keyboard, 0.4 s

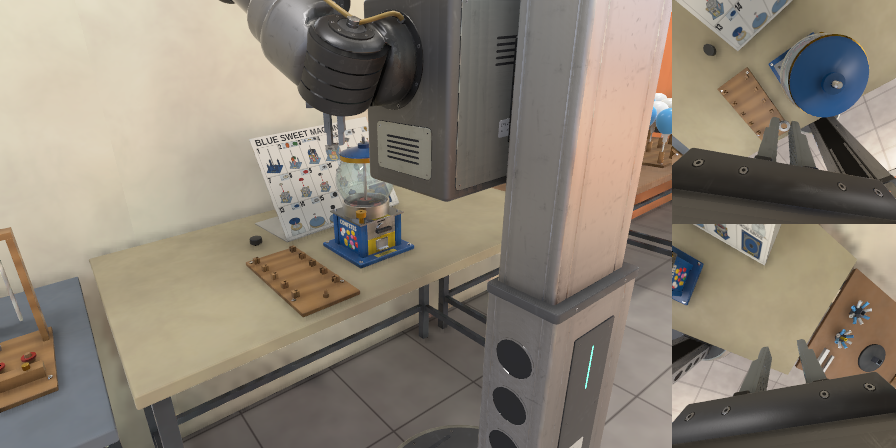R 364 115 1280, -3 98 21, 24 -19 95, 37. L -14 201 998, 0 100 0, 98 0 -21, 15. Base. Camera 497, -2 37 93, 100 7 0

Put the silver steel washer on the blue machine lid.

L> d49 r14 w37 x2
